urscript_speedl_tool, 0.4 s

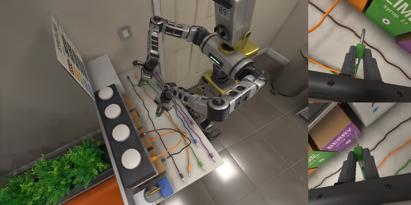R -181 748 607, -51 85 -13, -3 13 99, 15. L -69 841 425, -39 86 -32, -74 -9 66, 15. Base. Camera 1821, -10 85 52, 99 12 0

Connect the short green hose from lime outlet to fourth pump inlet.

speedl(in_tool([0.054, -0.132, 0.000, 0.43, -0.11, -0.58]), a=5) # right
rq_move(255) # right
speedl(in_tool([-0.021, 0.054, 0.107, -0.44, -0.07, 0.49]), a=5) # left
rq_move(255) # left
set_base([0.000, 0.000, 0.000])
